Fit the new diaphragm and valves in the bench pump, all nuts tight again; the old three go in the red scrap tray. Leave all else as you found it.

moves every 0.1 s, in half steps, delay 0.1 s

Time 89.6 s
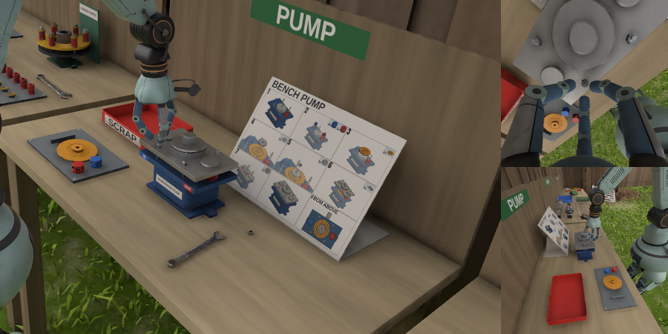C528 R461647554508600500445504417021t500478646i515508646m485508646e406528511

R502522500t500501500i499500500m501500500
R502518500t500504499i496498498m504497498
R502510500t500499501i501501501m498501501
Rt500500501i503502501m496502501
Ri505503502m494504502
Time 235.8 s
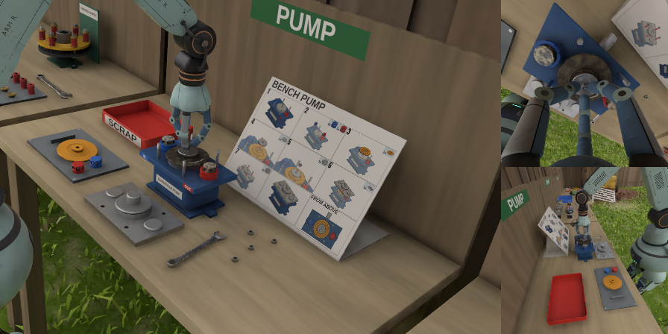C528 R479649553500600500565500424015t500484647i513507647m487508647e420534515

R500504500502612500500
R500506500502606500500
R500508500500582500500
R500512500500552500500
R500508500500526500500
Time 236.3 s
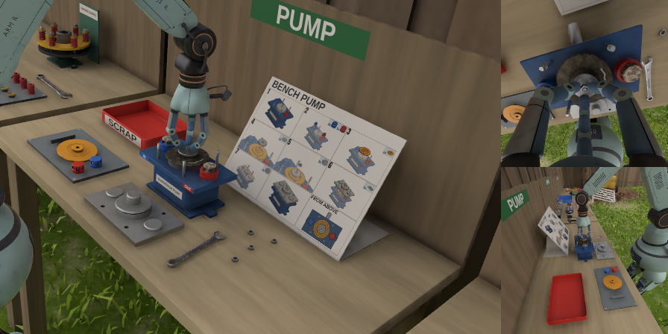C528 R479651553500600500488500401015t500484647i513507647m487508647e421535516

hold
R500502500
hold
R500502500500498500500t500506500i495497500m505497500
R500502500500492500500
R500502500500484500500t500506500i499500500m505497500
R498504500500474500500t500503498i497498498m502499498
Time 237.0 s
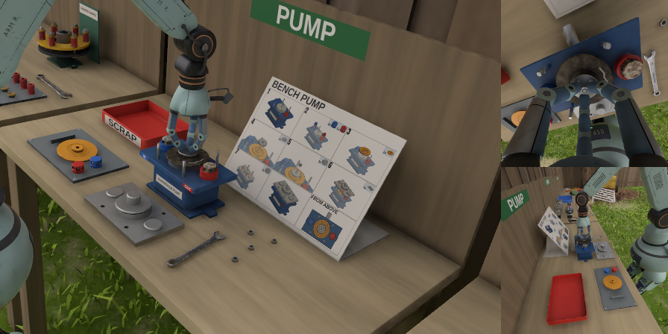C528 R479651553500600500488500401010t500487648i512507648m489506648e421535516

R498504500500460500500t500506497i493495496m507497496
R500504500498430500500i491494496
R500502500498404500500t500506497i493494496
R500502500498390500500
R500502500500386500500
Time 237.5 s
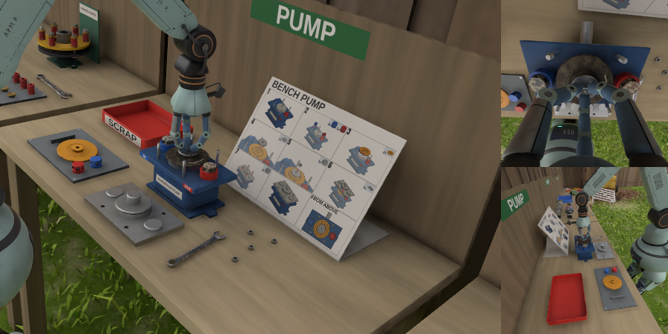C528 R479651553500600500556500417009t500488647i511507647m490506647e421535516

R498502500500388500500
R498502500498388500500
R500502500498388500500
R500502500498386500500
R498502502500390500500
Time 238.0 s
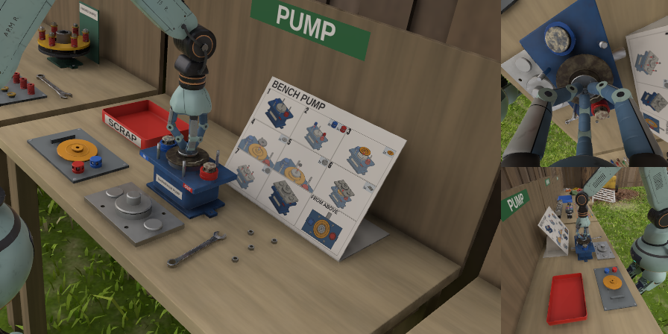C528 R479651553500600500600500508009t500488647i511508647m490506647e421535516

R498502502500388500500
R498502500498388500500
R498502502498388500500
R498502502498386500500
R498502500498388500500
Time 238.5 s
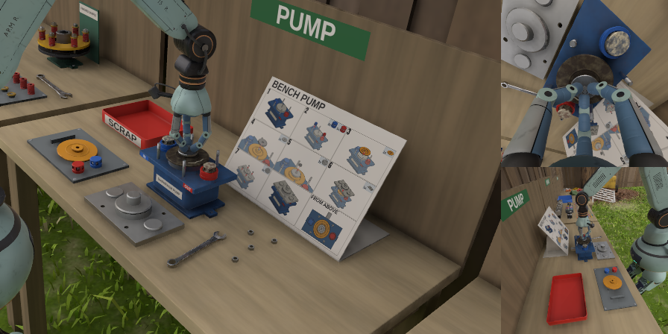C528 R479651553500600500543500590009t500488647i510507647m489506647e421535516

R498502500498388500500t500505498i495494497m509498496
R498502500500388500500
R498502500500388500500
R498502500498388500500
R496502500498388500500
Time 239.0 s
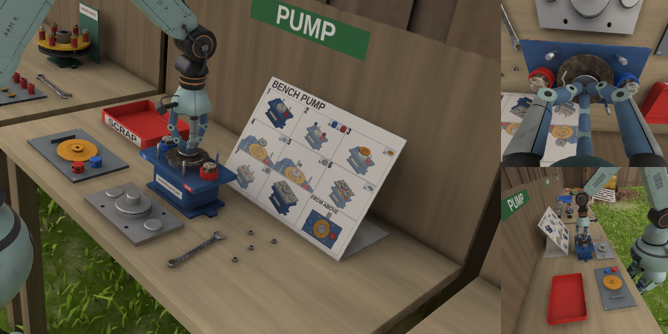C528 R479651553500600500452500588009t500488647i510507647m489506647e421535516

R496502500498390500500
R498502500498390500500
R498502500498388500500
R498502498500386500500
R498502498500394500500
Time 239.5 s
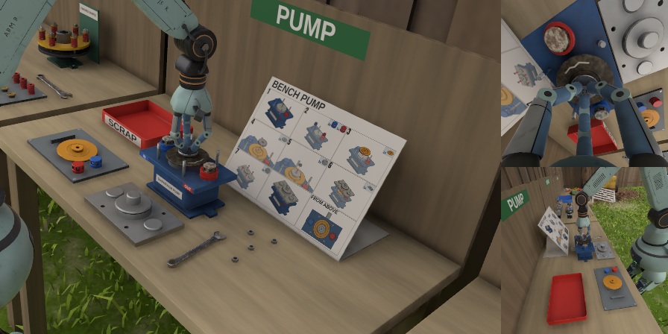C528 R479651553500600500400500493009t500487647i511506647m490506647e421535516

R498502498498434500500
R498502500498476500500
R498502500500496500500
hold
R500500498t500505498i495497498m505498498
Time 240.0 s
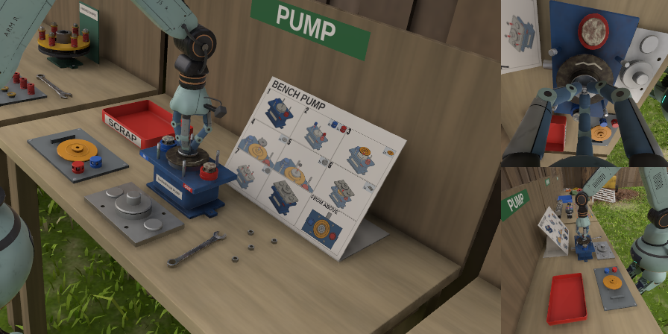C528 R479651553500600500407500463009t500487647i512506647m491506646e421535516

R500496498500508500500t500502499i498499499m502499499
R498490498500522500500t500499500i501501500m499501500
R498490498500558502500t500497500i503502500m497502500
R500492500500592502500
R500496500500608500500t500498500i502501500
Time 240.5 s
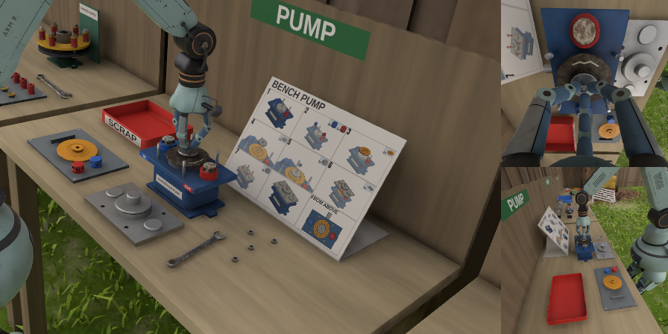C528 R479649553500600500400500493013t500485648i513507647m489507647e420534515

R500496500502610500500t500499500
R500498500502610500500i499500500
R500498500500612500500t500501499
R500500502500612500500
R500500502502614500500
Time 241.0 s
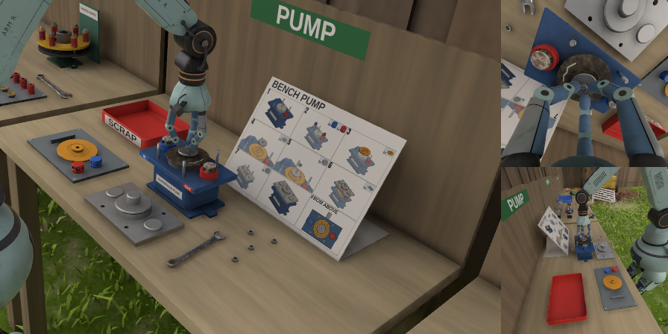C528 R479649553500600500452500588015t500484647i514508647m487508647e419534515

R500500500502612500500
R500500498500612502500
R500500500500612502500
R502500500502612500500
R500500500502612500500
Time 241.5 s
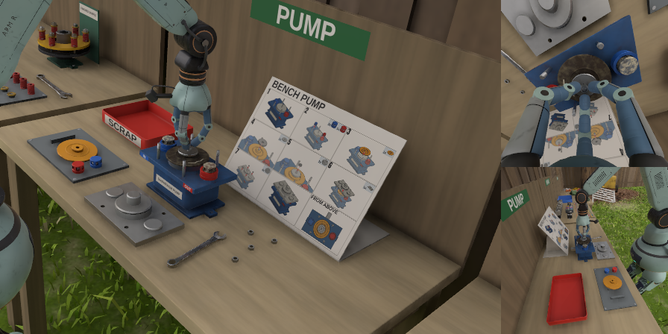C528 R479649553500600500552500585015t500485647i513507647m487508647e420534515

R500500500500612500500
R500500500500612500500
R500500500502612500500
R500500500502610500500
R500500500502612500500
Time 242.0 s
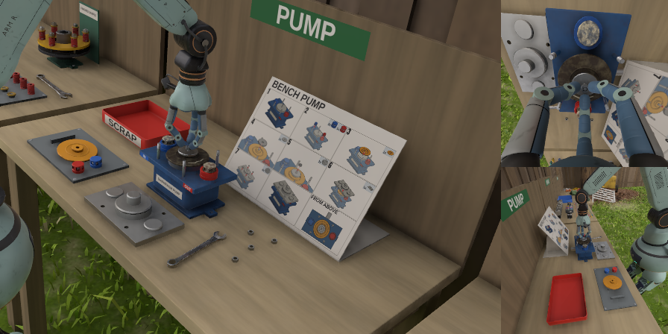C528 R479649553500600500600500497015t500485647i513507647m487508647e419534515

R500500500502612500500
R500500500500614502500
R500502500500612502500
R500504500502612500500
R500506500502612500500
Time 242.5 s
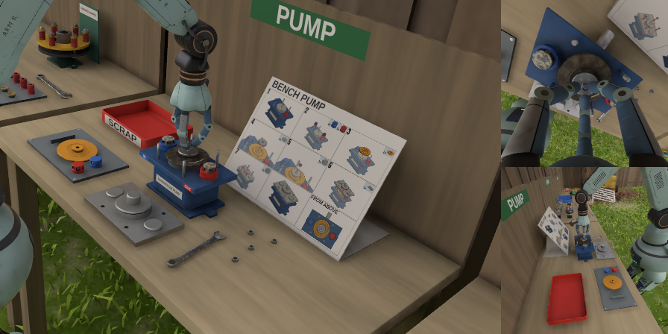C528 R479649553500600500548500412015t500485647i513507647m487508647e420534515

R500506500500608500500
R500508500500580500500
R500510500500552500500
R500508500500526500500
hold
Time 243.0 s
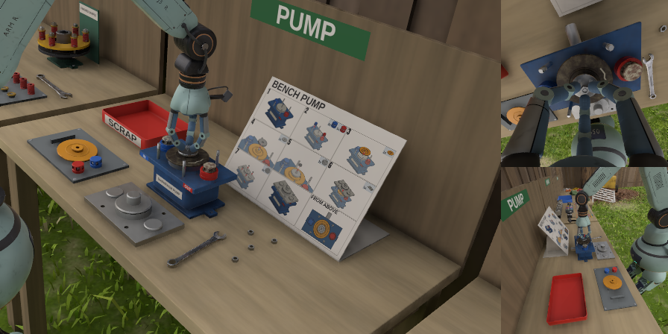C528 R479651553500600500486500401015t500485647i513508647m487508647e421535516

hold
R500500500500492500500t500505500i495497500m504497500
R500500500500482500500
R500502500500472500500t500505500i499499500m505497500
R498502500500462500500t500502499i497498498m502499499
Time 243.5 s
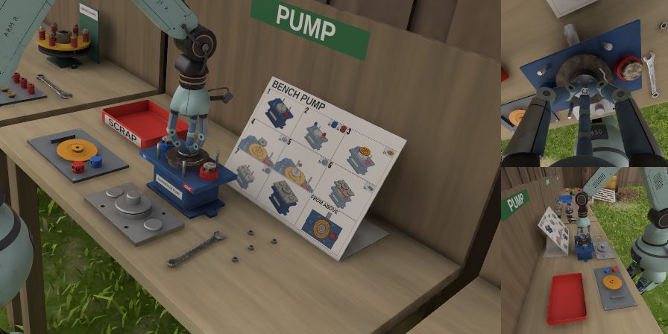C528 R479651553500600500496500400010t500487648i511507648m489506648e421535516

R498502500500432500500t500505497i493495496m506497496
R500502500498404500500t500506497i491494495m506497496
R500502500498392500500i492494496
R500500500500388500500i493494496
R500500500500388500500
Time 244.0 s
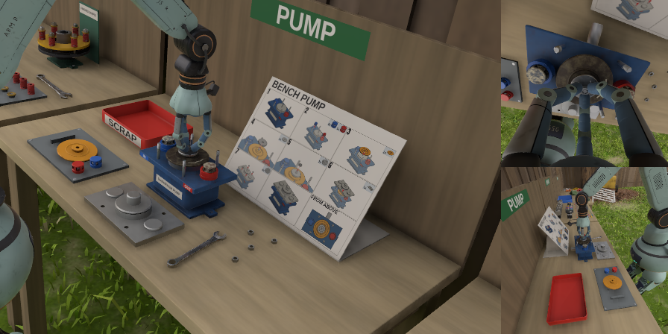C528 R479651553500600500572500431009t500488647i511508647m490506647e421535516

R498500500498386500500
R498500500498388500500
R500500500500388500500
R500500500500388500500
R498500500498388500500
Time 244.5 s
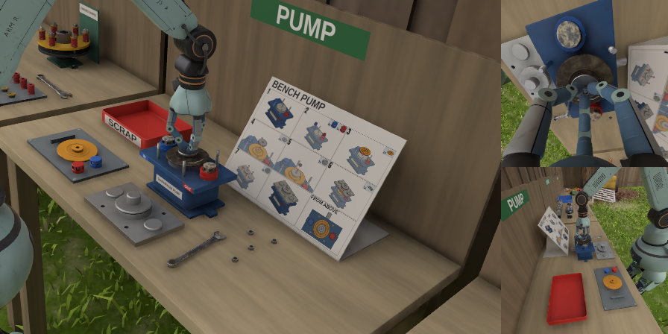C528 R479651553500600500598500519009t500488647i511508647m489507647e421535515

R498500502498388500500
R498500502500388500500
R498500500500388500500
R498500500498390500500
R498500500498388500500t500504498i495494497m508497496
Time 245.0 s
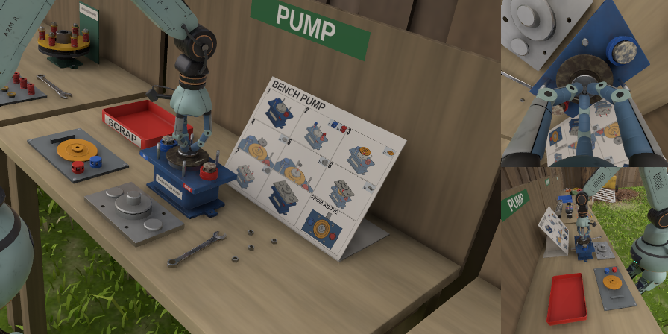C528 R479651553500600500533500594009t500488647i510507647m488506647e421535516

R498500500498390500500
R498500500500388500500
R498500500500388500500
R498500500498388500500
R498500500498390500500
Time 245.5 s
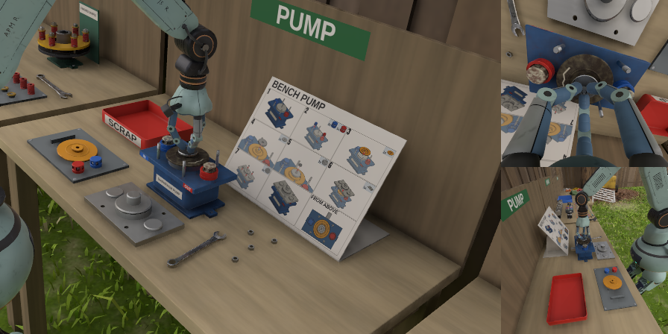C528 R479651553500600500435500576009t500487647i510506647m489506647e421535516

R498500500500388500500
R498500498500388500500
R498500498500386498500
R498500500500396498500
R500496500498436500500
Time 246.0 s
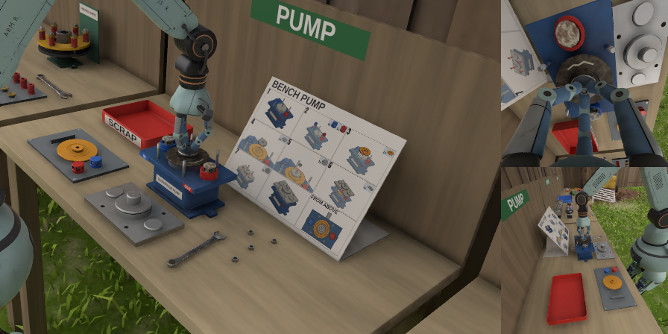C528 R479651553500600500402500482009t500487647i511505647m490506646e420535515

R500492500498476500500t500506497i494497497m506498498
R500490500500496500500
R500488498
R500484500
R500482500
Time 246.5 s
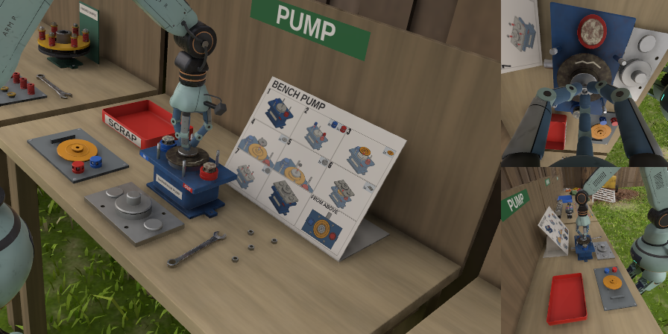C528 R479648553500600500407500464009t500488647i512506647m490507647e419534515

R500488500
hold
Ri493496497m505496497
hold
R502500498500502500500
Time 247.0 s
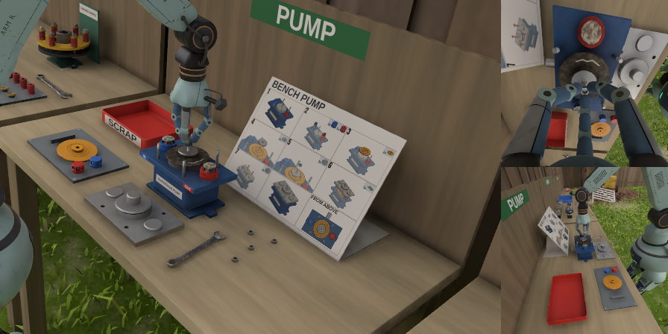C528 R479646553500600500407500464009t500488647i512506648m490507647e419533514

R518496482500518500500
R536492463500534500500i493497497m504497498
R554494445500542500500t500504498i494497497m503497498
R566498434500544500500
R572500427500542500500m504497498
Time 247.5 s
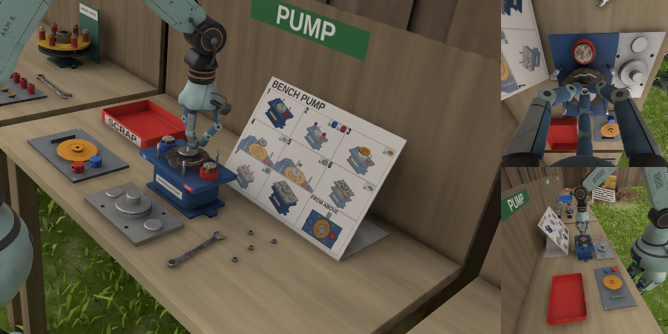C528 R488645544500600500401500488009t500488647i512507648m490506647e423535511

R573504425500542500500
R572508427500542500500
R574512427500544498500
R574516427498542498500t500505498i494496497m505497497
R572522427498542500500i493496497
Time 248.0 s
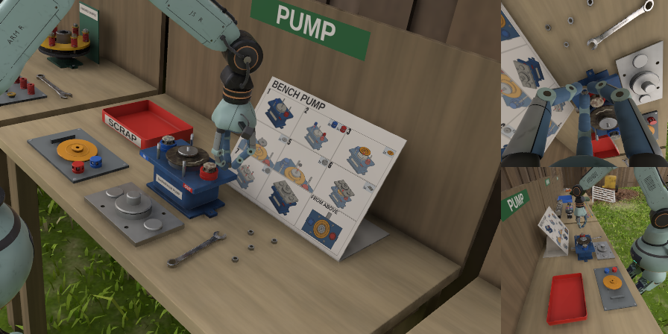C528 R508647524500600501404500528009t500487647i511507648m490506647e436542506

R570530429500542500500i493496496m506497497
R566540434500542498500
R563552438500542498500m505497498
R556562445500542498500m505496497
R547576452500544498500
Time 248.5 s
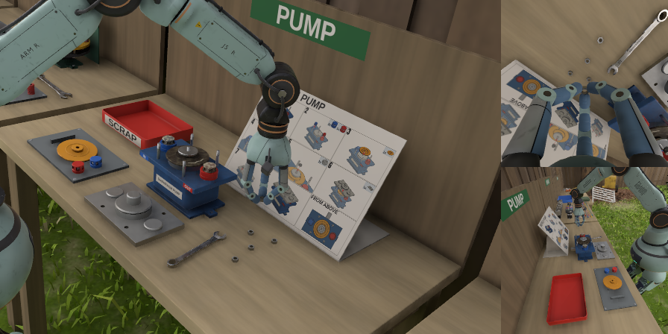C528 R528660505499600500425499567009t500487647i511507647m490506647e452555499

R536582463500542498500
R524580479500542498500m506497497
R513572488500542498500
R505552495500532498500i494497498m505498498
R502534498500522500500i495497498m504498498
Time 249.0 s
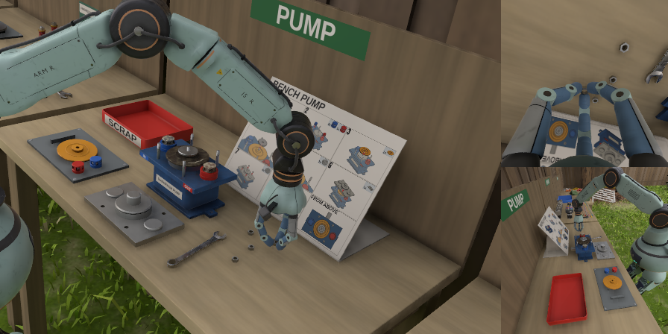C528 R534679499500600500455500589009t500487647i511507647m490506647e461568497

R500522500500512500500
R500518500t500504498i494496497m504497498
R500510500
hold
hold
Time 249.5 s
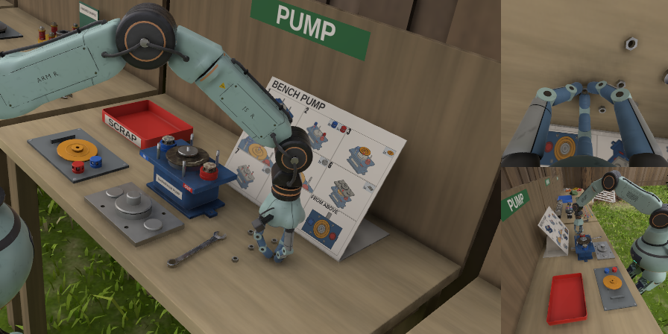C528 R534683499500600500460500592009t500487647i511507647m490506647e462570497

Rt500502499i497498499m502499499
Rt500501500i500500501m501500500
Rt500498500i502501500m498501500
Rt500496500i504502500m497502500
hold
Rt500498500
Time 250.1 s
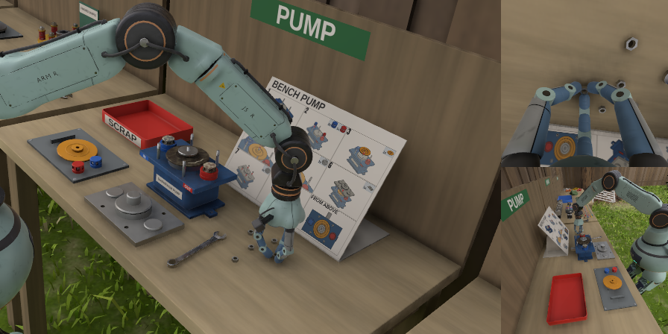C528 R534683499500600500460500591014t500484647i512507647m487507647e462570497

hold
Ri503502501
R500492500
R500478500
R498460502500502500500t500501500i501500500
R496446502500504500500i499499499
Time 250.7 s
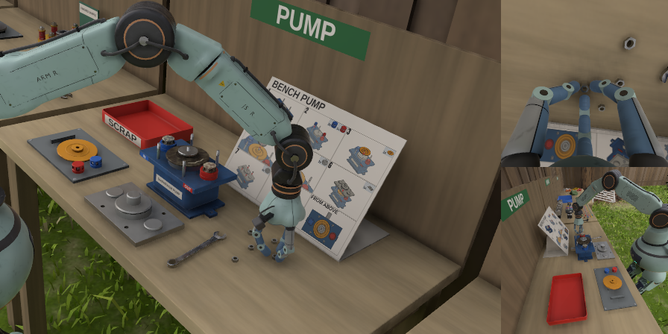C528 R534679499500600500460500592018t500483647i516509648m486508647e461568497

R493430507500504500500
R486414514500504500500i498499499
R475408525500504500500
R464410535500506502500
R455420544
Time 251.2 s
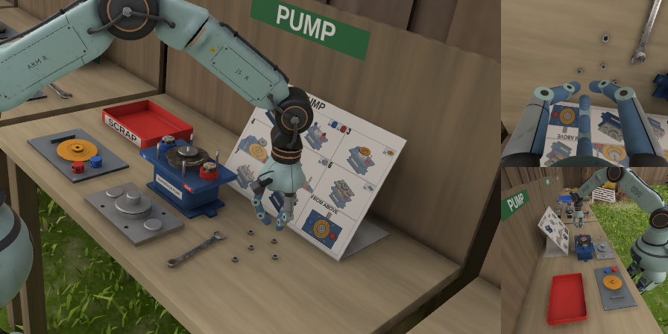C528 R530659503501600500464500593016t500484647i514508647m486508647e451554499

R448430555500504500500
R439442562500504500500
R435454566500504502500
R434464568500504502500
R430472571500506502500
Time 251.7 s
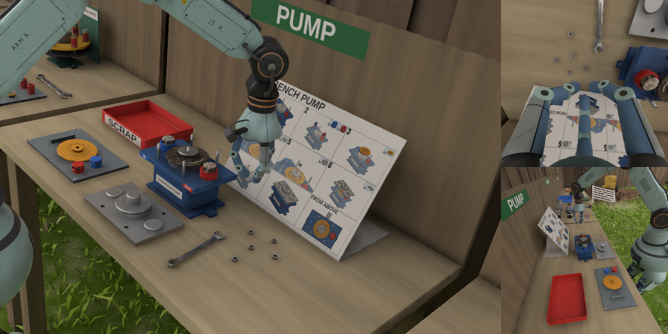C528 R514642519501600500467500595016t500484647i514508647m486508647e435540505

R428478571
R426486573500504502500
R426492573500504502500
R428496573502504500500
R428502573502504500500
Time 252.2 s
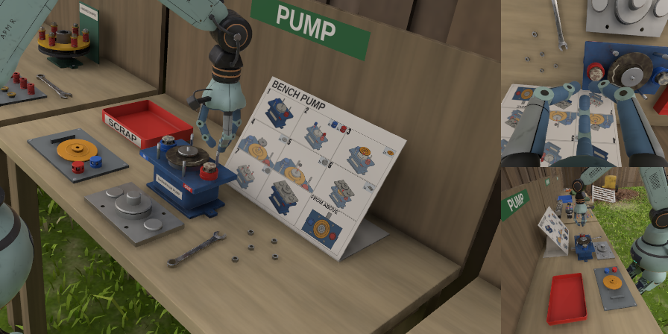C528 R492638540501600500472500596016t500484647i514508647m486508647e421533509

R432508569500506502500
R444520557
R462532539502504502500
R482532520
hold
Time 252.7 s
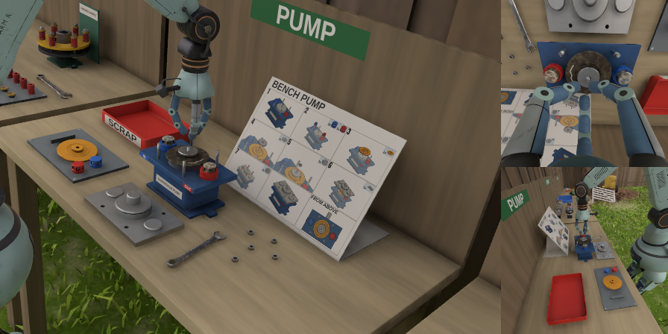C528 R479643552500600500476500597016t500484647i514508647m486508647e417533513

hold
hold
R500500500
Rt500496501i503502501m497502501
Rt500481505i516509505m483509505
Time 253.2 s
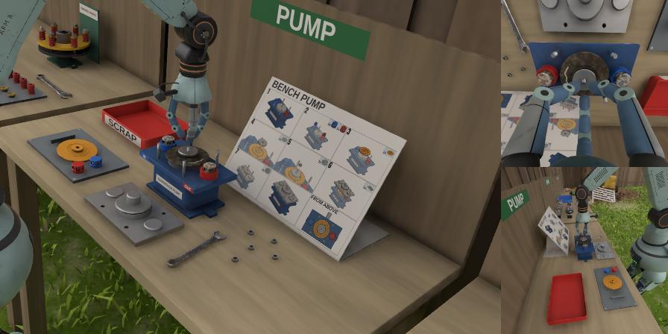C528 R479644553500600500476500597017t500484647i514508647m486508647e418533514

Rt500461505i537521505m463521505
Rt500444500i549528500m451528500
Rt500455496i543525495m457525495
Rt500471494
Rt500486496
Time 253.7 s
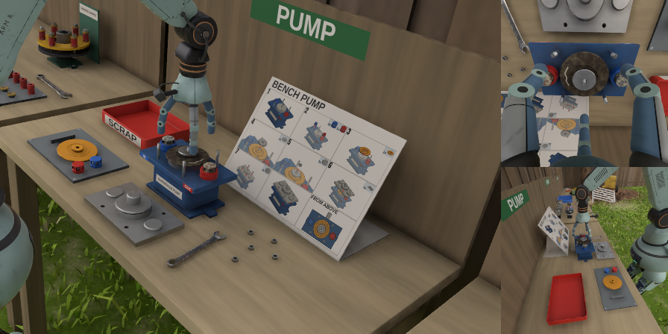C528 R479644553500600500476500597138t500423648i567539648m433539649e418533514

hold
hold
Rt500501500
R500502500t500514500i490494500m510494500
R500504500
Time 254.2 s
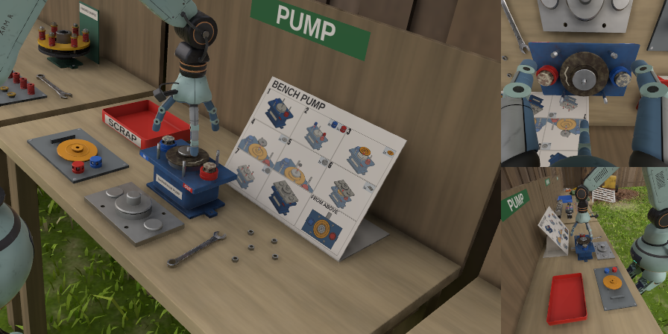C528 R479644553500600500476500597142t500420647i569540647m431540647e418533514

R500506500t500511499i490494499m509495499
R500508500t500507499i491495499m508496499
R500508500500502500500t500506500i490494500m509495500
R500508500t500505500i489494500m510494500
R500510500t500506500i489494500m510494500
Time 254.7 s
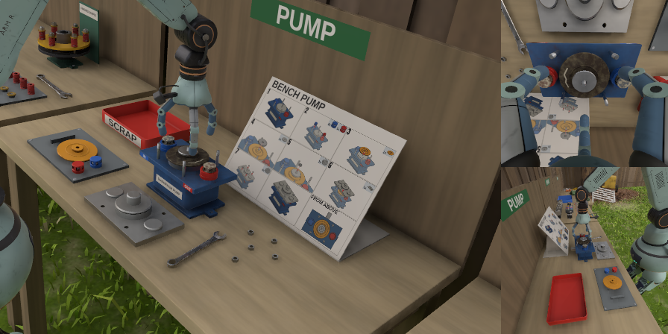C528 R479646553500600500477500597108t500435647i552530646m447531647e418533514

R500510500t500507500i489494500m510494500
R500510500t500508500i489494500m510494500
R500510500t500508500i489494496m510494499
R500510500t500508500i490494492m510494495
R500510500t500509500i494496494m510494490
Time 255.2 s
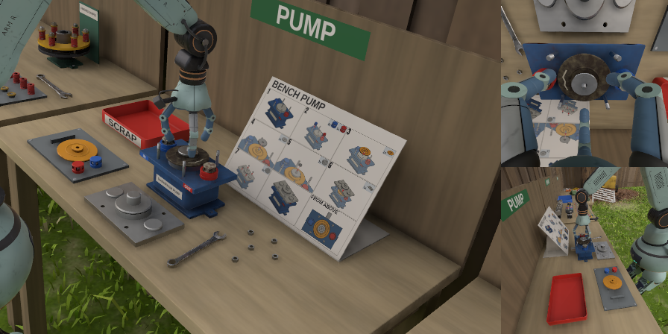C528 R479649553500600500477500597076t500447647i535521643m462522645e420534515

R500510500t500509500i496497494m505497494
R500510500t500512494i497498495m504498494
R500510500t500512490m503499496
R500508500t500509493i498499498m503499498
R500512500t500503502i495497498m506497497
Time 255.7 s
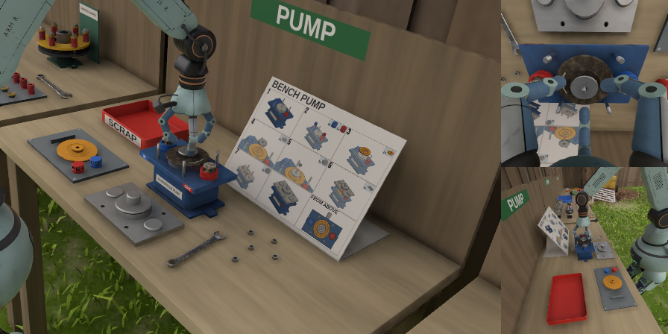C528 R479651553500600500477500597054t500464638i530517635m470518636e421535516

R500520500t500500501i500501500m500500499
R500524500t500502498i500500499
R500524500t500502497i498499499m502499499
R500518500t500499498i501501500m499500500
Rt500500497
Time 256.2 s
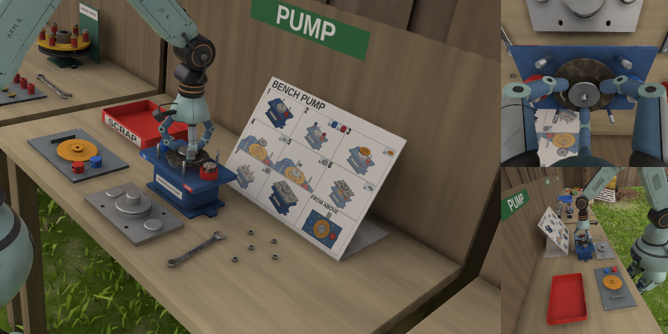C528 R479657553500600500477500597050t500466638i527516634m472516635e423537517

R500504500
Rt500501498
Rt500500499
Rt500505497i496497498m504498498
hold
hold
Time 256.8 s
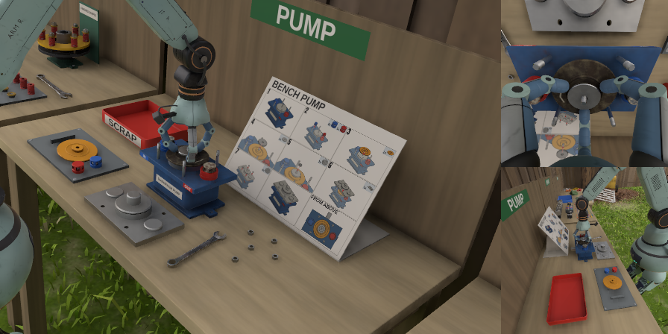C528 R479657553500600500477500597046t500469633i527516634m473516634e423537517

Rt500502499i497498499m499501500
Rt500497502i498499499m499500500
Rt500500501i496498498m502498499
Rt500502499i493496496m506496497
Rt500504499
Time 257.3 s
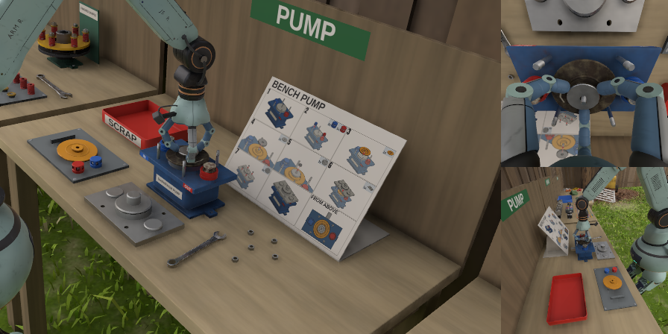C528 R479657553500600500477500597043t500469634i523513632m473515633e423537517

Rt500505497i493496497m507496496
hold
Rt500504497
Rm506497497
hold
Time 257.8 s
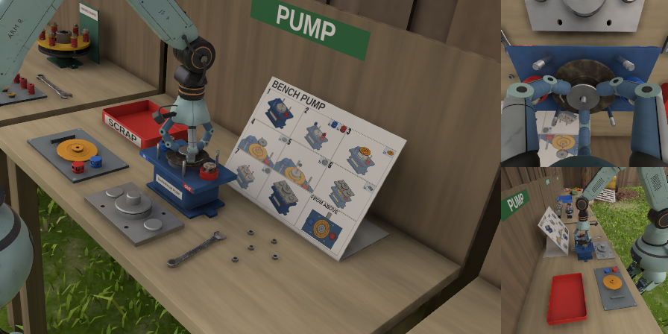C528 R479657553500600500477500597042t500470632i523513632m474515632e423537517

R500494500
R500484500
R500476500
R500474500
R496470497
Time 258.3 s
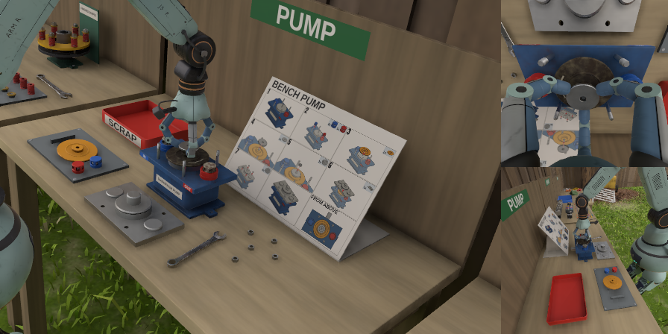C528 R479652553500600500477500597042t500470632i523513632m474515632e421535516

R491464491
R475466477
R453474457
R436488441
R430504434
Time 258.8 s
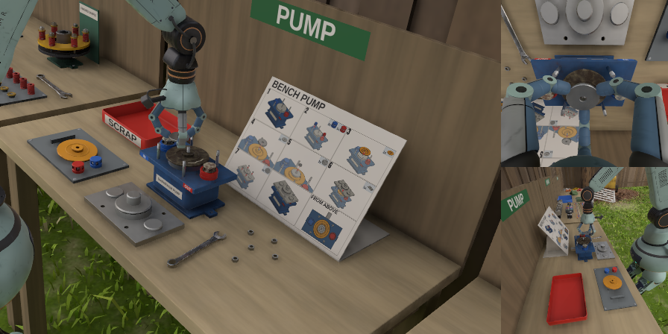C528 R470646544500600501477499597042t500470632i523513632m474515632e411528509

R430520434
R432536438
R443552446
R457568459
R473572475
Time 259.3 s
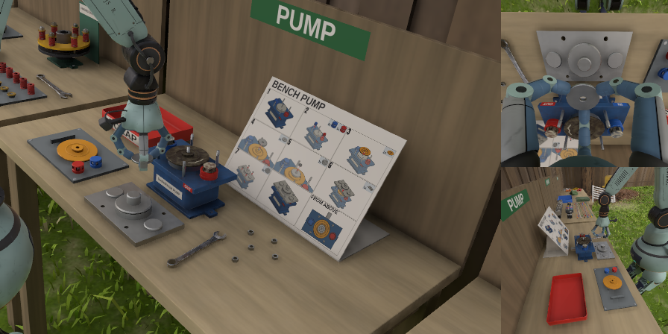C528 R453657528500600501477499597042t500470632i523513632m474515632e405526504

R486564488
R495544495
hold
R500502500
hold
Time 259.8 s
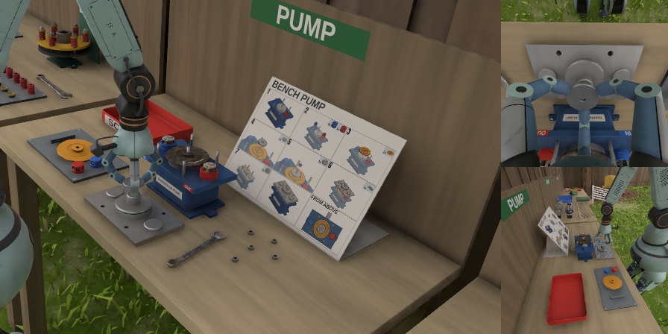C528 R451667526500600500477500597042t500470632i523513632m474515632e412528507

Rt500503499i493497496
R500508502
R500524502
R500530502
R502524502
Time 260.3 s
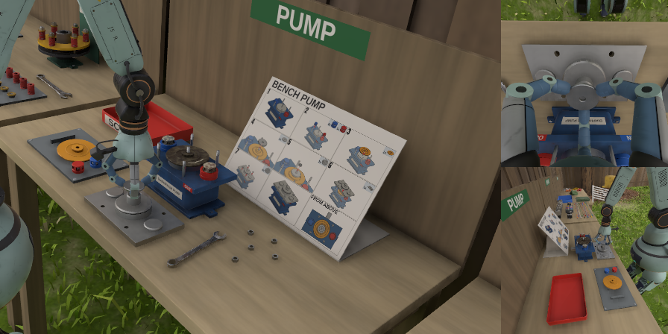C528 R452671527500600500477500597042t500469633i523513631m474515632e415530509

R500518500
R500514500
R500510502
hold
R500500500
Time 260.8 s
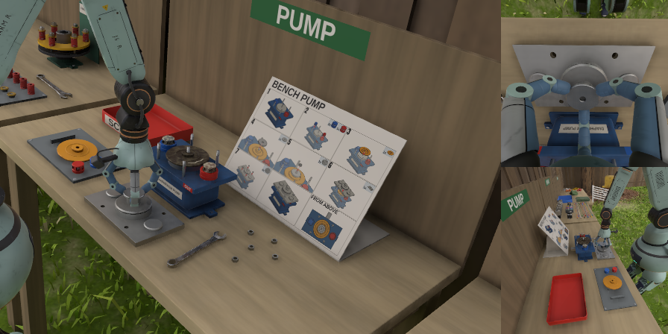C528 R452674527500600500477500597042t500469633i523513631m474514632e418532511

hold
hold
Rt500502500i497498499m503498499
Rt500501500i499500500m501500500
Rt500498503i502501500m498501501
Rt500497504i503502500m497502502
